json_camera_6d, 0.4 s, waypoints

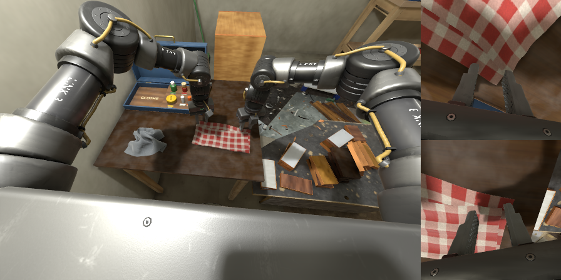R 173 -63 686, 0 53 85, 97 -20 12, 36. L -42 -98 708, 0 53 85, -97 20 -13, 33. Head 5 58. Camera 586, 0 -53 -85
{"right": {"position": [0.173, -0.063, 0.686], "rotation": [-0.232, -0.827, 0.511, 0.973, -0.196, 0.124], "gripper": 0.036}, "left": {"position": [-0.042, -0.098, 0.708], "rotation": [0.234, 0.825, -0.515, -0.972, 0.197, -0.127], "gripper": 0.033}, "head": [0.086, 1.014]}

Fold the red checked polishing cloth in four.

{"right": {"position": [0.176, -0.070, 0.690], "rotation": [0.032, -0.850, 0.525, 1.000, 0.028, -0.015], "gripper": 0.036}, "left": {"position": [-0.041, -0.106, 0.714], "rotation": [-0.030, 0.847, -0.531, -1.000, -0.028, 0.012], "gripper": 0.036}, "head": [0.086, 1.014]}
